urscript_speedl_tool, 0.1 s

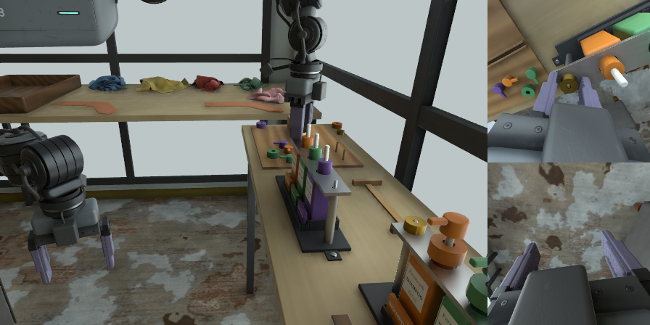R -297 413 471, 0 100 0, -93 0 -37, 94. L 132 234 721, 0 100 0, -53 0 -85, 34. Base. Camera 1163, 0 40 92, 100 -1 0

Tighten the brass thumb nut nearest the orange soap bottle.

speedl(in_tool([0.000, 0.000, 0.000, 0.00, 0.00, 0.00]), a=5) # right
rq_move(0) # right
speedl(in_tool([0.000, 0.000, 0.000, 0.00, 0.00, 0.00]), a=5) # left
rq_move(213) # left
set_base([0.000, 0.000, 0.00])
